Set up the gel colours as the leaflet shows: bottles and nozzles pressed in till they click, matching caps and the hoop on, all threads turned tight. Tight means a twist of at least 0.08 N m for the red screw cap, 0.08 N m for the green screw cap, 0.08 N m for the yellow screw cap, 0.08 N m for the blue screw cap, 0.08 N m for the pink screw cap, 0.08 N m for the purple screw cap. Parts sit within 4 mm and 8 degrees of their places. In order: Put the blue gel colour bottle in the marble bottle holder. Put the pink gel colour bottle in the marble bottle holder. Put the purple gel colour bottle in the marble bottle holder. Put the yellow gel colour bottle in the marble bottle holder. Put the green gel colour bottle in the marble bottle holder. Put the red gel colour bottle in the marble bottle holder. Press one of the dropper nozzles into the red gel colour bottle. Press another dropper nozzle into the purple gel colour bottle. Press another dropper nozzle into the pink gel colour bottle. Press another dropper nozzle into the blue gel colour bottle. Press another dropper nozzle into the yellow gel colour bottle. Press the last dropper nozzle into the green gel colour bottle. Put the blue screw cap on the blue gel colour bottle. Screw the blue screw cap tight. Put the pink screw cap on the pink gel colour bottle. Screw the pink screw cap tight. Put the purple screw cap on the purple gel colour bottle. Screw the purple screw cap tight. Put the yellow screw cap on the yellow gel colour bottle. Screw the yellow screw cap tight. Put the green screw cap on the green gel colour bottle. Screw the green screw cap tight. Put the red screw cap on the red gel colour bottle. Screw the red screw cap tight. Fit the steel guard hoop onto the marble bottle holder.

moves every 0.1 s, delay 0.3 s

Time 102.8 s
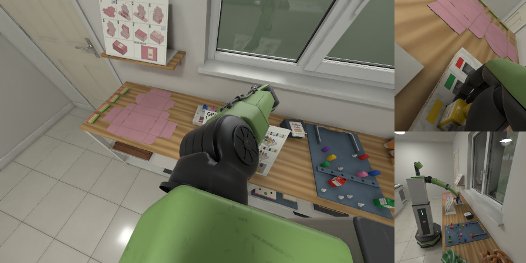C555 R538675393501600509404498527027t513526624i523568625m504568625r490543556e554577337 E428556

R500498500497499500500t500501500
R501494501498499500500t502504500i501501500m502500500r500498507
R501493500498499500500t501512498i499497499m502496498r500498509
R500494500t502521495i499492498m501491496r500499506
Rt502527492i498487497m500486495r500501499
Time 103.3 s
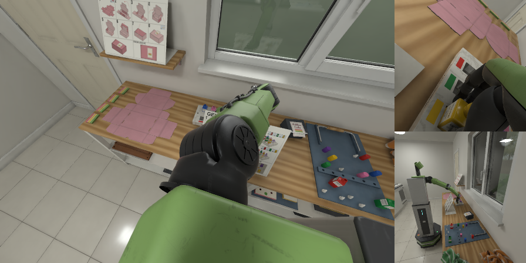C556 R538674391500600506403499526031t514523624i524569625m504569626r490543556e554575335 E428556

Rm500487495r500500497
Rt502524492r500500497
Rt502522494i499490498m500489496r500501497
Rt501513497i500494499m500494498r500501499
R500497500t500501500i500499500m500499500r500500501
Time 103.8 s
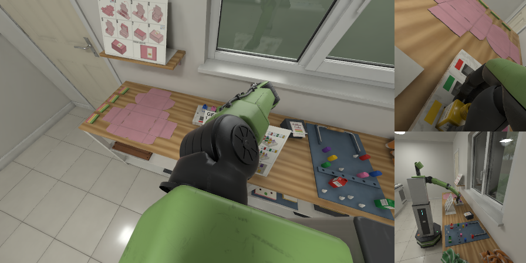C556 R538673391500600505403499525028t515525625i523569625m506569625r490541561e554575336 E428556

Rt500499500i500501500m500501500
Rt500498500i500503500m500503500
R500496500499499500500t500497500i500504500m500504500r500500501
R500490500497498501500t500494500i500506500m500506500r500500502
R500482501494497502500i500506500r500499503
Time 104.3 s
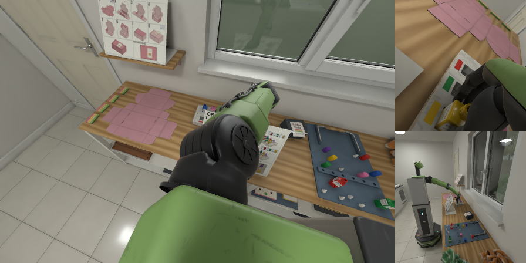C556 R538672392500600504403499525032t515523625i524570626m506570626r490541560e554574336 E428556

R501473502492496503500t500492500i500507500m500507500r500499503
R497471507492498501500i500504500r500499503
R491475519495504496500
R486483526498509493500r500500502
R487492524501510493500t500500499
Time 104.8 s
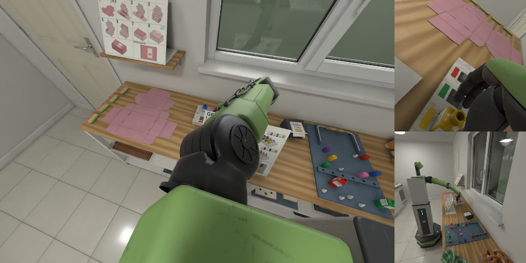C556 R538664392497600496402498521049t515515625i524579626m507578626r490540564e551570340 E428556

R491498517502507495500
hold
R500500502501501499500m500500499
hold
R500500500500500500500
